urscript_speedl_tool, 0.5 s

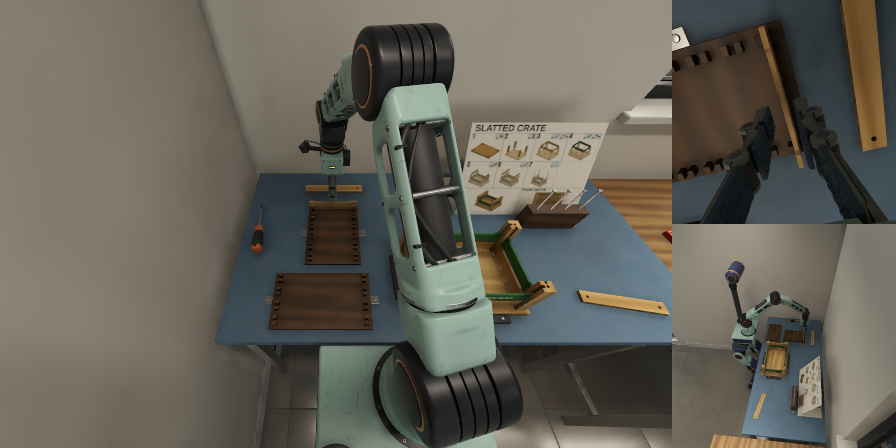R -11 607 592, 0 100 2, 0 -2 100, 23. Base. Head 0 53. Camera 688, 0 79 61, 100 0 0

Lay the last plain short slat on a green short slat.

speedl(in_tool([0.000, -0.002, 0.073, 0.03, -0.01, 0.00]), a=5)
rq_move(212)
set_base([0.000, 0.000, 0.000])
set_head([0.00, 0.00])
